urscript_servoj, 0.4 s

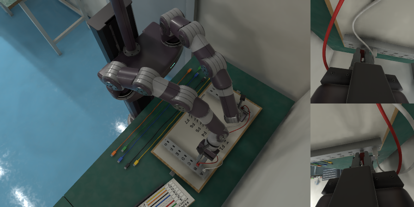R joints -17 73 17 56 134 -56 141, 533 -184 75, 1 -61 -79, 100 0 1, 15. L joints -17 72 20 54 134 -56 141, 533 187 75, 1 62 -79, -100 -1 -2, 15. Torso joints 823. Base. Camera 613 -428 1305, -35 26 -90, 75 66 -10
servoj([-0.2932, 1.2688, 0.3048, 0.9789, 2.3447, -0.9716, 2.4557]) # right
rq_move(215) # right
servoj([-0.2897, 1.2496, 0.3569, 0.9369, 2.3458, -0.9805, 2.4685]) # left
rq_move(215) # left
set_torso([0.823])
set_base([0.000, 0.000, 0.0000])

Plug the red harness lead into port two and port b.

servoj([-0.2914, 1.3108, 0.2931, 0.9447, 2.3466, -0.9735, 2.4498]) # right
rq_move(255) # right
servoj([-0.2892, 1.2932, 0.3449, 0.9025, 2.3471, -0.9820, 2.4654]) # left
rq_move(255) # left
